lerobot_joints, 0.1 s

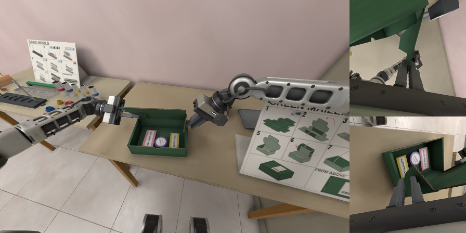R joints 89 44 -98 110 -77 51 59, 411 -43 142, 0 58 -82, 0 82 58, 14. L joints 47 53 -61 76 -23 77 -137, 445 171 152, -11 -99 -7, 81 -13 57, 6. Torso joints 407. Base. Head 3 46. Camera 121 4 482, 70 4 -72, 5 -100 0
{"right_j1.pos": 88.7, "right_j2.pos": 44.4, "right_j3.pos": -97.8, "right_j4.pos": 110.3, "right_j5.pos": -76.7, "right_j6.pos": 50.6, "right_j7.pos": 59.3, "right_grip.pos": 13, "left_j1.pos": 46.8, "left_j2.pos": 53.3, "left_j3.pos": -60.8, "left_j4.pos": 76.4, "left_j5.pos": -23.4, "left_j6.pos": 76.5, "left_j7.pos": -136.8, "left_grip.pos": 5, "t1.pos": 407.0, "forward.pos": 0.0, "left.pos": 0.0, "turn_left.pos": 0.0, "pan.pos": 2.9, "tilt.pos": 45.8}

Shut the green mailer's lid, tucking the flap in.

{"right_j1.pos": 87.2, "right_j2.pos": 45.2, "right_j3.pos": -99.5, "right_j4.pos": 113.0, "right_j5.pos": -80.0, "right_j6.pos": 48.2, "right_j7.pos": 61.2, "right_grip.pos": 13, "left_j1.pos": 44.5, "left_j2.pos": 55.8, "left_j3.pos": -61.0, "left_j4.pos": 80.7, "left_j5.pos": -24.3, "left_j6.pos": 73.6, "left_j7.pos": -149.1, "left_grip.pos": 0, "t1.pos": 404.3, "forward.pos": 0.0, "left.pos": 0.0, "turn_left.pos": 0.0, "pan.pos": 3.0, "tilt.pos": 45.7}
